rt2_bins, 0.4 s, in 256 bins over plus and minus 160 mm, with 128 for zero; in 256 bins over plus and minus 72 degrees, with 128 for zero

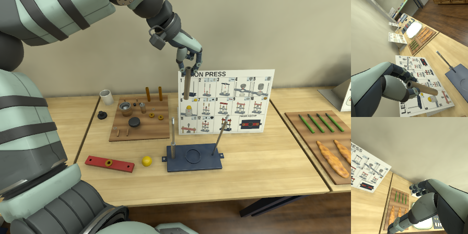R 520 -213 1375, 0 0 -100, 100 0 0, 81, tips 13 -10 103, 18 89 104, 3 90 105, -11 90 102. L 491 176 1229, 0 0 -100, -67 74 0, 10, tips 13 -27 105, 20 -50 105, 5 -51 105, -8 -36 47. Base. Head 26 49. Camera 124 36 1479, 58 29 -76, 44 -90 0

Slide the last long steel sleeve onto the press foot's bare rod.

0 128 128 128 128 128 128 0 128 128 128 128 128 128 128 128 128 128 128 128 114 57 154 128 128 110 255 128 128 128 128 128 128 128 128 128 128 128 128 128 128 128 128 128
